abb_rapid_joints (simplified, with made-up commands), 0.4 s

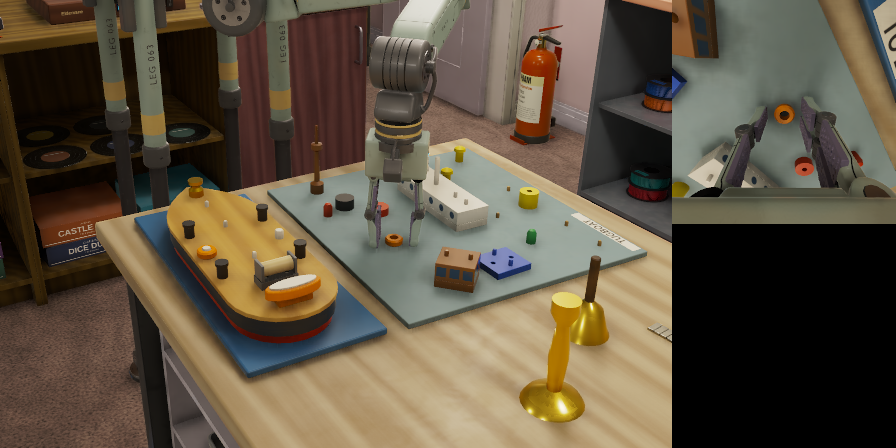R joints -48 102 98 101 80 80 -10, 738 -19 29, 0 0 -100, -66 -75 0, 43. Torso joints 583. Base. Camera 1593 -656 587, -75 47 -46, 53 85 0
MoveAbsJ [-47.7,102.0,98.1,101.1,79.7,79.9,-10.5], v10, fine, tool0;
g_MoveTo 42.5;
Set_torso [583.2];
Set_base [0.0,0.0,0.0];

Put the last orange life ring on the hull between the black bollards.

g_MoveTo 14.5;
Set_base [0.2,-0.1,0.0];
